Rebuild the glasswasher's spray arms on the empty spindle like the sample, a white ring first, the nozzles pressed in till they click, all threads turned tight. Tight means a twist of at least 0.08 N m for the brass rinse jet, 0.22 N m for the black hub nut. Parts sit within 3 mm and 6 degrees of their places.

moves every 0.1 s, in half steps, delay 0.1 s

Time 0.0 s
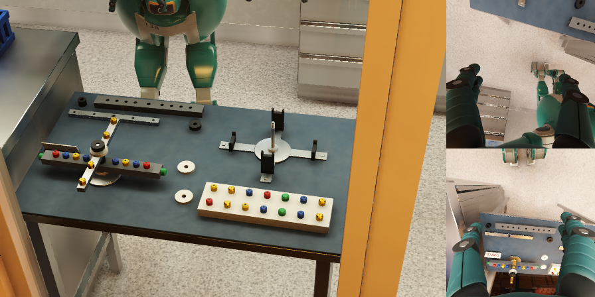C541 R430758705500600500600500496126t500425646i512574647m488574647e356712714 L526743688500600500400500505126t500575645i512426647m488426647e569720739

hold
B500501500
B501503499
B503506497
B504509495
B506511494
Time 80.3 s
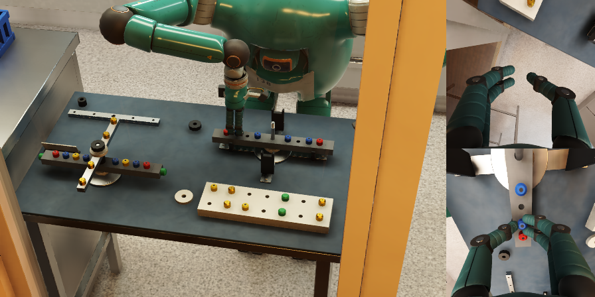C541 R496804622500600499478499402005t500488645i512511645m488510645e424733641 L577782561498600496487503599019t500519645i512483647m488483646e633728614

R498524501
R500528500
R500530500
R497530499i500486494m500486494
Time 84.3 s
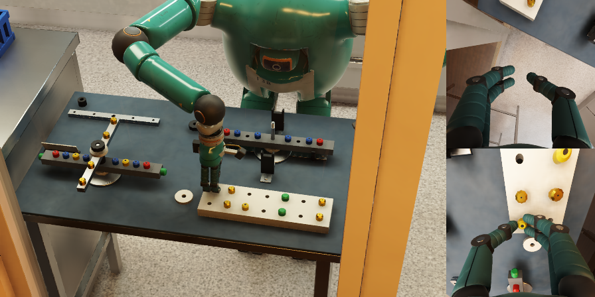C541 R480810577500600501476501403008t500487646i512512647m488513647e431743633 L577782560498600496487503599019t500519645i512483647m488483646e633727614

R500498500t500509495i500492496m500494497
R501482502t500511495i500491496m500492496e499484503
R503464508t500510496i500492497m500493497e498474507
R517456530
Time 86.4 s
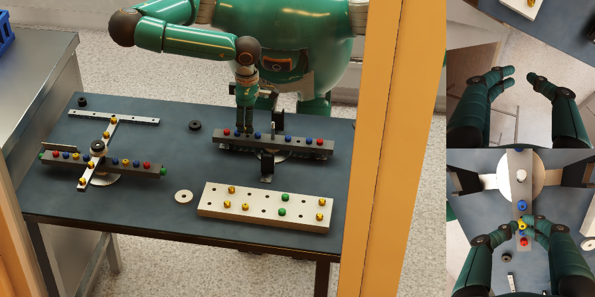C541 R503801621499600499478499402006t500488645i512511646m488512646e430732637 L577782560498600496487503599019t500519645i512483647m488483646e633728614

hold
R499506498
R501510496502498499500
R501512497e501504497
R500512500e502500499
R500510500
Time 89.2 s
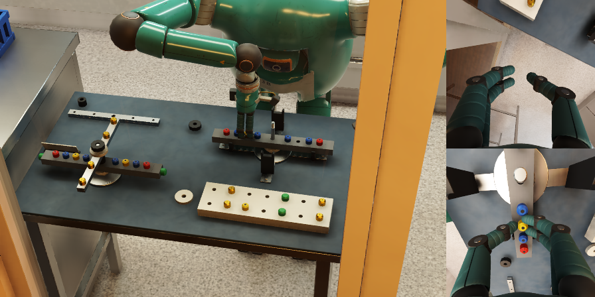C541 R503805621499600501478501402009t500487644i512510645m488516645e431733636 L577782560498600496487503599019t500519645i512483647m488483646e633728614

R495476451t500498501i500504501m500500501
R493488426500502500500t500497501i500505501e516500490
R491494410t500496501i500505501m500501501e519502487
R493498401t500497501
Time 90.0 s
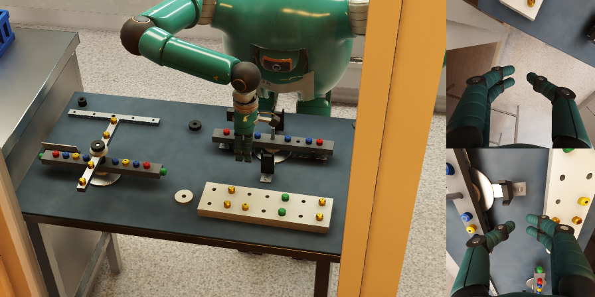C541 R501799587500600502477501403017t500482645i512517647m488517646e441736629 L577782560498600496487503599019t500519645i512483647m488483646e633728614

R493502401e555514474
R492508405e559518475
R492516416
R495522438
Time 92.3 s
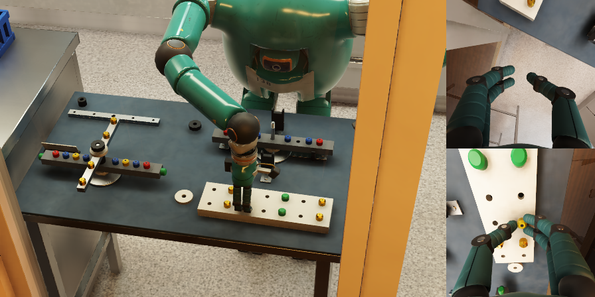C541 R499811559500600500476500403008t500486646i512512647m488512647e458747622 L577782560498600496487503599019t500519645i512483647m488483646e633728614

Rt500511494i500491496m500491496
R500498500i500492497m500492497
R500482500
R504464505t500510496i500492497
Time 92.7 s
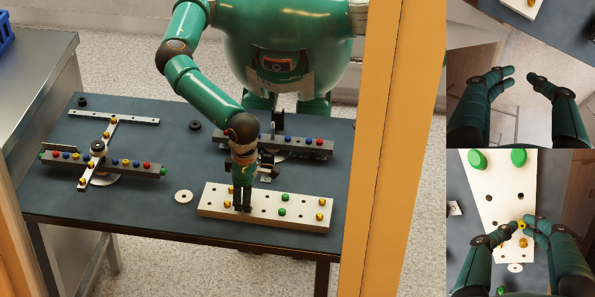C541 R499810559500600500476500403006t500488645i512512646m488511646e458746622 L577782560498600496487503599019t500519645i512483647m488483646e633728614

R514448521
R529440541e482454510
R543450561
R554466574500498500500
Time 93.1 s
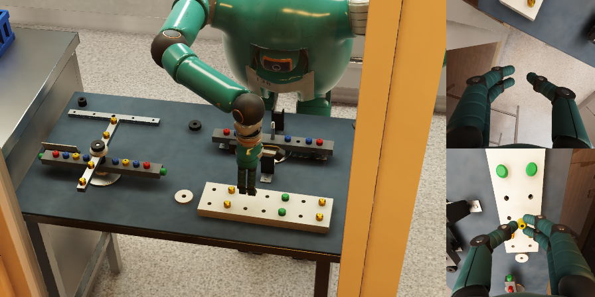C541 R504798567500600500476500403006t500488645i512512646m488511646e455738624 L577782560498600496487503599019t500519645i512483647m488483646e633727614

R558480581500498500500
R559488583e493474509
R562496584500500500500
R562500584
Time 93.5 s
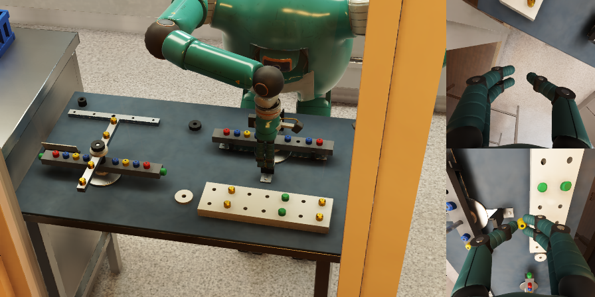C541 R517796585500600499477499403006t500488645i512512646m488511646e453733626 L577782560498600496487503599019t500519645i512483647m488483646e633728614

R562500584
R559504583
R560510581500498500500e528490496
R557514577e535488496
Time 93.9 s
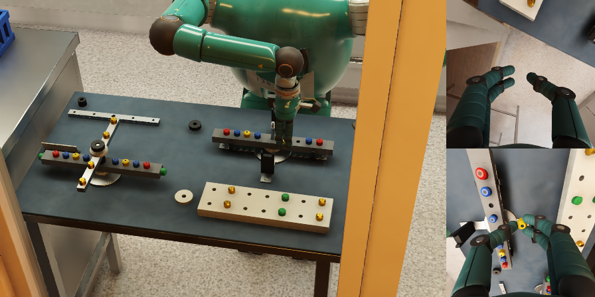C541 R530796603500600499478499403006t500488645i512512646m488511646e458731625 L577782560498600496487503599019t500519645i512483647m488483646e633728614

R542518559
R527522539
R513518519
R506514506
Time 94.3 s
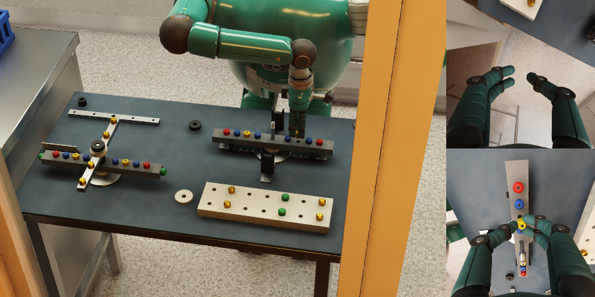C541 R536800613499600499478498402006t500488645i512512646m488511646e463731625 L577782560498600496487503599019t500519645i512483647m488483646e633728614

hold
R500504500
hold
hold
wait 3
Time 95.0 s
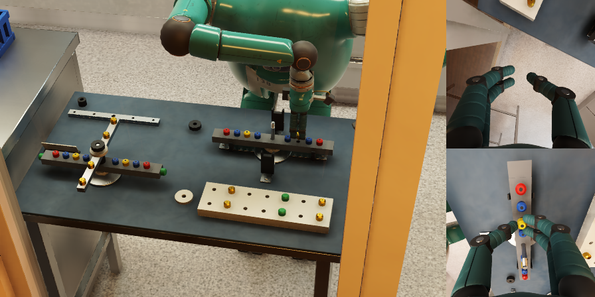C541 R536801613500600499478499402006t500488645i512512646m488511646e463732624 L577782560498600496487503599019t500519645i512483647m488483646e633728614

R497506499496500499500
R496510499494500500500
R496512501494500500500
R500510500
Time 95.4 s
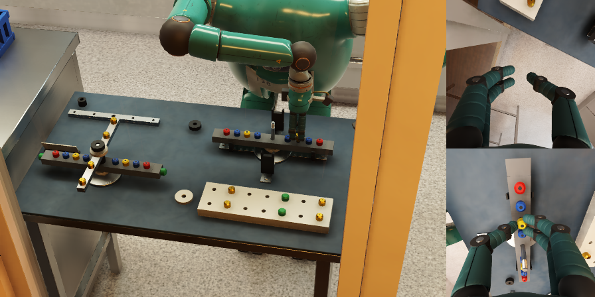C541 R536803613500600495478495403006t500488645i512512646m488511646e462732624 L577782560498600496487503599019t500519645i512483647m488483646e633728614

R500510500
R500508500
R500508500
hold
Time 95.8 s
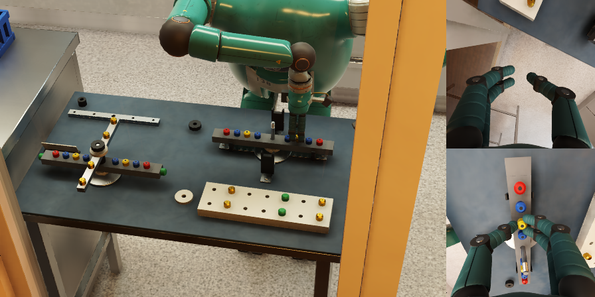C541 R536804613500600495478495403006t500488645i512511646m488510646e462732624 L577782560498600496487503599019t500519645i512483647m488483646e633728614

hold
hold
R500510500503500501500t500515494i500487495m500488495
R500514500t500519491i500484493m500484493
R500518500
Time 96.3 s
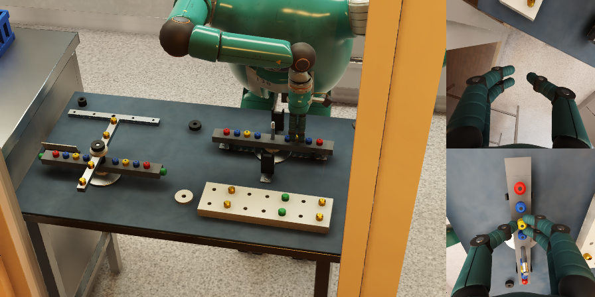C541 R536804613500600495478495403005t500488645i512511646m488510646e463732624 L577782561498600496487503599019t500519645i512483647m488483646e633728614

R500522500i500484493
R498526501m500486494
R497528499t500519490
R497532499
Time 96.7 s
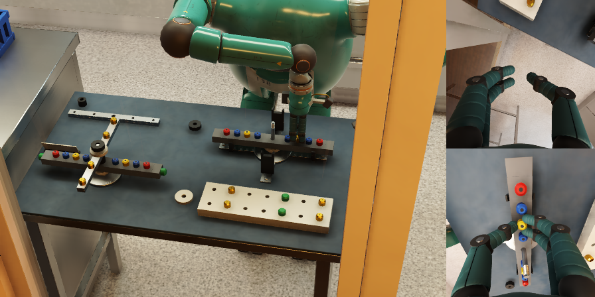C541 R536805613500600495478495403004t500488644i512511646m488508645e463733624 L577782561498600496487503599019t500519645i512483647m488483646e633728614

R497534499
R497532499
hold
hold
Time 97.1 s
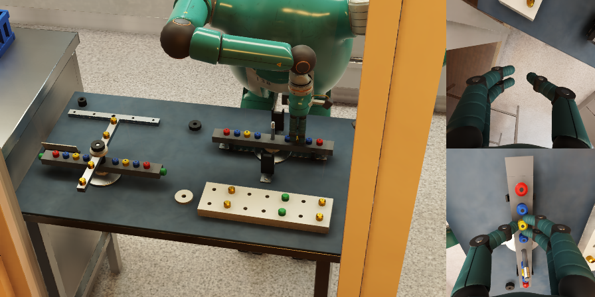C541 R536806613500600495478495403003t500489643i512512646m488508645e463734624 L577782561498600496487504599019t500519645i512483647m488483646e633728614

R497522497
R497514497
R497506499
R497500499t500514494i500488495m500490496
Rt500505498i500496499m500497499
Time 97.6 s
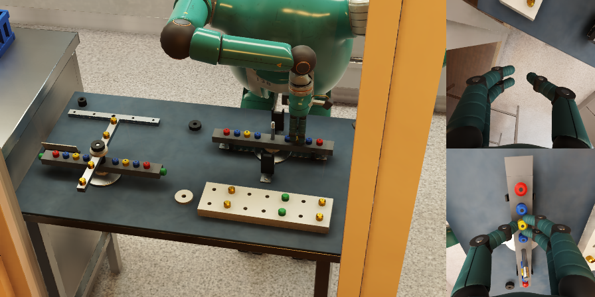C541 R536806613500600496478496403004t500489644i512511646m488508645e463734624 L577782560498600496487503599019t500519645i512483647m488483646e633728614

Rt500500499i500501500m500501500
Rt500498500i500502500m500502500
Rt500497500i500503500m500503500
Ri500503500m500503500
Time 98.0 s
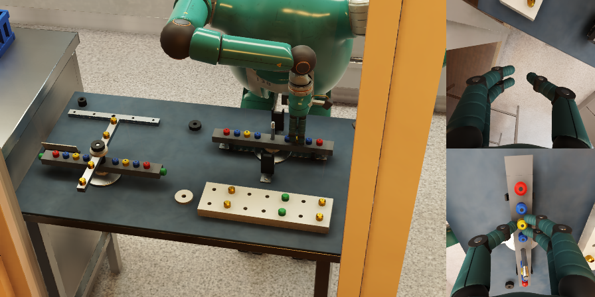C541 R536806613499600496478496403008t500486644i512514646m488510645e463734624 L577782560498600496487503599019t500519645i512483647m488483646e633728614

Rt500498500m500503500
Rt500498500m500502500
Rt500498500
Rt500499500
R500498500t500501500
R501494502506500500500
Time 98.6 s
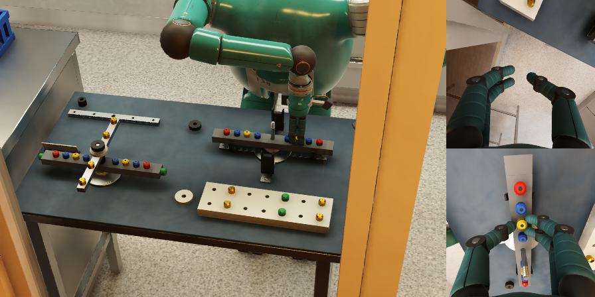C541 R536806613499600496478496403013t500484644i512516646m488513645e463734624 L577782560498600496487503599019t500519645i512483647m488483646e633728614

R503488501510500499500i500501500m500503500
R503486501508500499500t500499500
R500488500t500498501i500501500
R500492500t500497501i500501500m500503501
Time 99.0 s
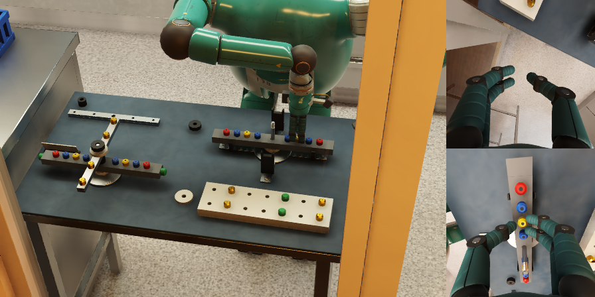C541 R536803613500600501478501402014t500484644i512517646m488515645e463734624 L577782560498600496487503599019t500519645i512483647m488483646e633728614

Rt500497501i500501500e501492502
Rt500497501i500501500m500502501
Rt500502501i500497500m500497500
Ri500496501
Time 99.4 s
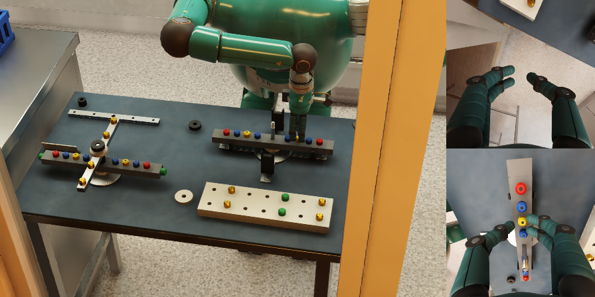C541 R536803613500600501478501402018t500482645i512517646m488517646e463733624 L577782560498600496487503599019t500519645i512483647m488483646e633728614

Rt500504500i500496500m500496500
Rt500505500i500495500m500496500
Ri500494500m500496501
Rt500504500m500496500
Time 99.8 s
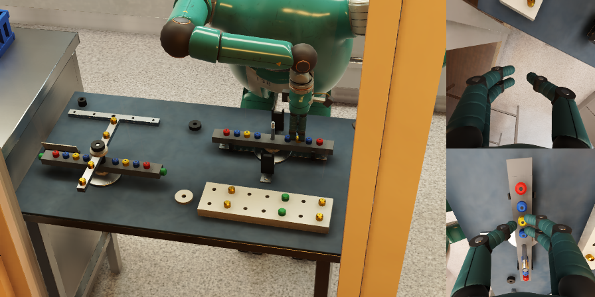C541 R536803613500600501478501402007t500487645i512512647m488512646e463733624 L577782560498600496487503599019t500519645i512483647m488483646e633728614

Rt500504500i500495500m500495500
Rt500504500i500500499m500495500
Rt500504500m500495500
Ri500498499m500498500
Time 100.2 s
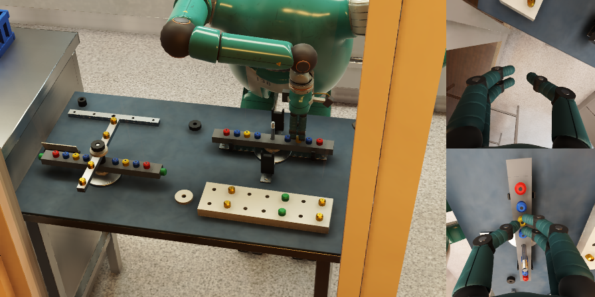C541 R536803613500600501478501403000t500492645i512511647m488507647e463733624 L577782560498600496487503599019t500519645i512483647m488483646e633728614

Rt500504498i500493498m500497498
Rt500509495i500488496m500493496
Rt500513493i500485494m500490495
Rt500512493i500485493m500490495
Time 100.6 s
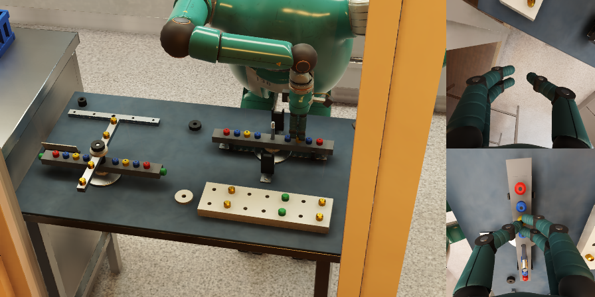C541 R536802613500600501478501403000t500496643i512509647m488504645e463733624 L577782560498600496487503599019t500519645i512483647m488483646e633728614

Rt500513492i500484492m500489494
R500502500t500514492i500482492m500488494
R500506500
R498510501m500490495
R498514501
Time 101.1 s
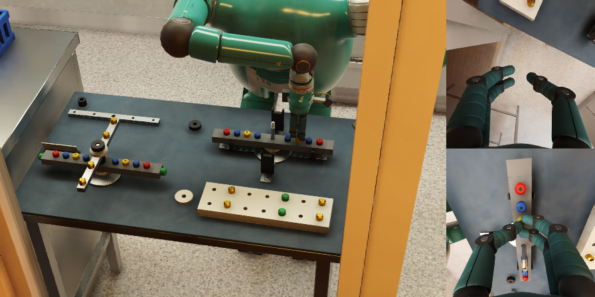C541 R536803613500600501478501402000t500497643i512509647m488502644e463733624 L577782560498600496487503599019t500519645i512483647m488483646e633728614

R498518501
R498520501
R497524499
R497528499
